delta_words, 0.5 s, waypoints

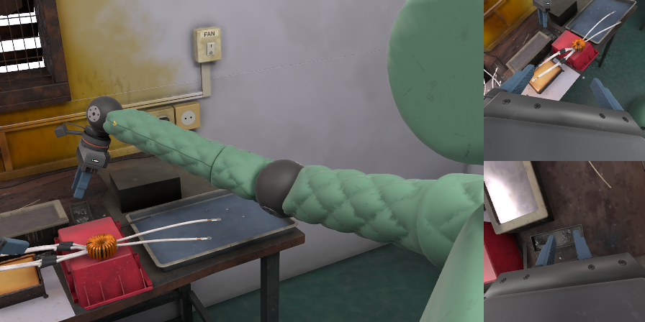R -422 646 1198, -41 90 -16, -38 0 92, 34. L -398 452 721, 12 62 77, 82 38 -43, 110. Camera 1441, -1 43 90, 100 2 0

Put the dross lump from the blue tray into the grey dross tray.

R right 18 up 62 away 3 tipnear 1 cw 4 tipleft 4 L right 0 tipaway 0
